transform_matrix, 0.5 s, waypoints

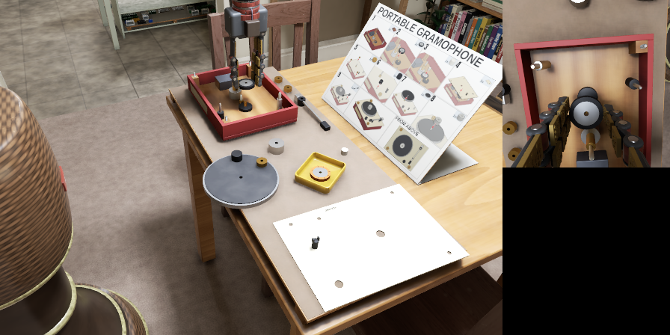R 684 110 138, 0 0 -100, -100 3 0, 44. Base. Camera 294 -765 658, 32 69 -65, 91 -42 0
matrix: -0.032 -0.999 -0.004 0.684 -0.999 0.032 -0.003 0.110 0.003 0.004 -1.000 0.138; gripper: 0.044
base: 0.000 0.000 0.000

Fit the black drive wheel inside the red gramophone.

matrix: -0.014 -1.000 0.002 0.681 -1.000 0.014 0.002 0.116 -0.002 -0.002 -1.000 0.124; gripper: 0.034
